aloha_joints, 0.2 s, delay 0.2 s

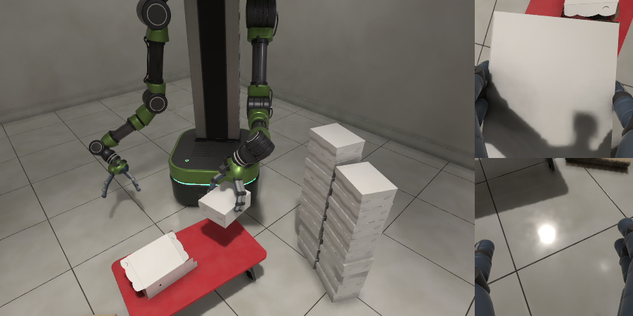R joints 59 2 62 44 -105 -18, 390 -391 237, 73 28 -63, 39 -92 5, 126, tips 0 -75 146, 12 74 147, -12 74 147. L joints 1 17 82 49 -99 52, 623 107 413, 41 -28 -87, -56 -83 0, 116, tips 0 66 146, 12 -67 147, -12 -67 147. Torso joints 197. Camera 1405 204 1093, -84 -5 -54, -6 100 0
[0.013, 0.298, 1.429, 0.852, -1.732, 0.908, 0.92, 0.000, 0.066, 0.146, 0.012, -0.067, 0.147, -0.012, -0.067, 0.147, 1.038, 0.041, 1.075, 0.763, -1.828, -0.321, 1.00, 0.000, -0.075, 0.146, 0.012, 0.074, 0.147, -0.012, 0.074, 0.147, 0.197]

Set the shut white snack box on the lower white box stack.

[0.121, 0.321, 1.693, 0.888, -1.853, 1.190, 0.80, 0.000, 0.052, 0.149, 0.012, -0.052, 0.150, -0.012, -0.054, 0.150, 1.037, 0.041, 1.076, 0.763, -1.828, -0.320, 1.00, 0.000, -0.075, 0.146, 0.012, 0.074, 0.147, -0.012, 0.074, 0.147, 0.197]
